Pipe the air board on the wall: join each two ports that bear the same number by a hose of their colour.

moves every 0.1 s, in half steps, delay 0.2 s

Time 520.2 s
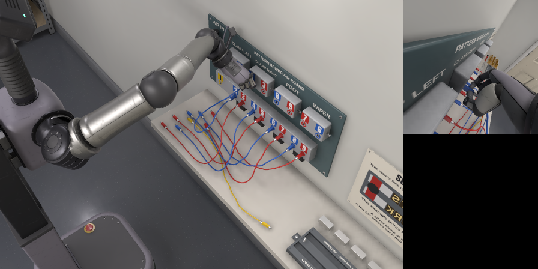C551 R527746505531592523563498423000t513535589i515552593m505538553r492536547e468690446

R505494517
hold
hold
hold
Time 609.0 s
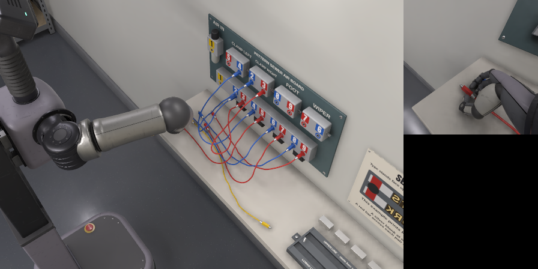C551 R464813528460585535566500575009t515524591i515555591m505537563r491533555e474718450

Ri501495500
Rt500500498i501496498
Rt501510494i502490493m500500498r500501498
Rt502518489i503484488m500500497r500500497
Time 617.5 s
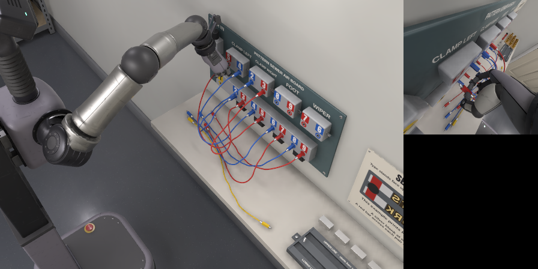C551 R506748522499590544564534431001t516529590i518547591m505538553r491537547e457679455

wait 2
R500498502496506503500
R501496506495510505500
R506498509493512507500
R508498513490510504500
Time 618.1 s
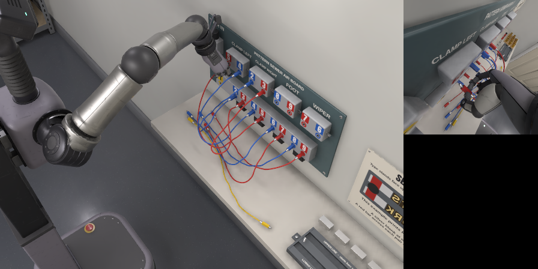C551 R506748523499590543562534429001t516529590i518547591m505538553r491537547e457680456

R510498510487508496500
R508496511481504487500
R506494509476502480500
R504496510471500475500t502510495i500489493
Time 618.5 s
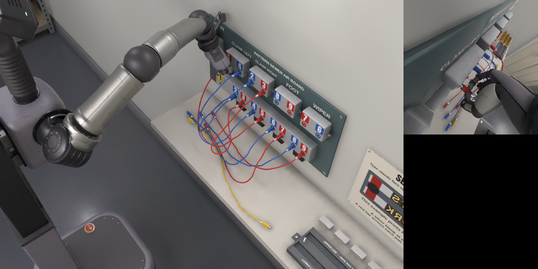C551 R508748524500593537558531424001t515529590i518547591m505538553r491537547e457684461

R504496510468500471500t503512494i500487491
R504496510470500469500t504514492i502485489
R503496508475500472500t504517490i503484488
R503496508482500477500t504519488i504482486
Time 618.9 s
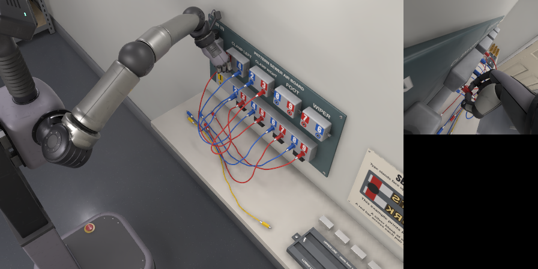C551 R509748524513597522560509421001t514529590i516548592m505538553r491537547e452686468

R505498505489500486500t504521487i505481485
hold
Ri505481484
hold
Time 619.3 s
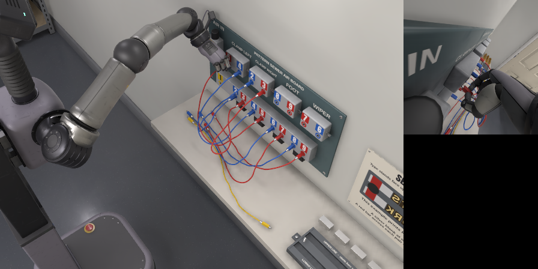C551 R509747524525596511560494421000t515530590i515548592m505538553r491537547e448689474

hold
R505498507510498498500t505525481i506477478
R508496511520498498500t506526480i507476477
R508494513531500503500t506528478i507474475
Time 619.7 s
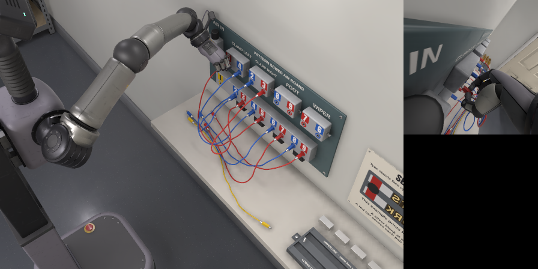C551 R509747525526596512560494421000t514530590i515548592m505538553r491537547e448688474

R510492512538500510500
R511490514541500515500e521474456
R511490514542500521500e524478453
R511488514536500520500
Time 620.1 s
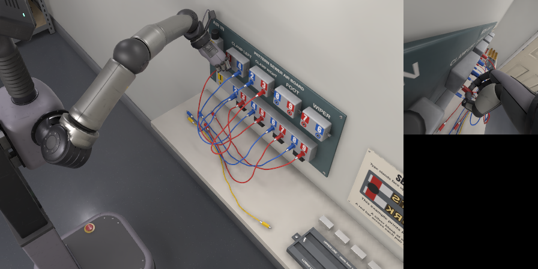C551 R509747525523593527560508421000t514531591i515548592m505538553r491537547e450685470

R511488514529500517500
R507488515513500506500
R505490517499500492500
R503490520484500480500
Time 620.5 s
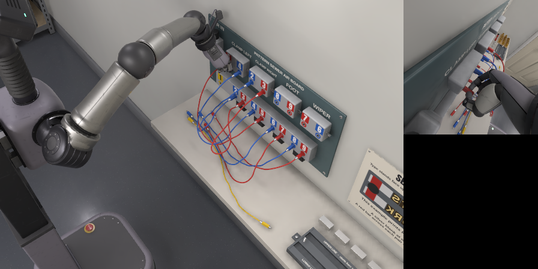C551 R510746526513589545557530424000t513533591i515550592m505538553r491537547e454682463

R503492520475498474500
R504492522470498471500
R504494522470498469500
R503494520472498470500
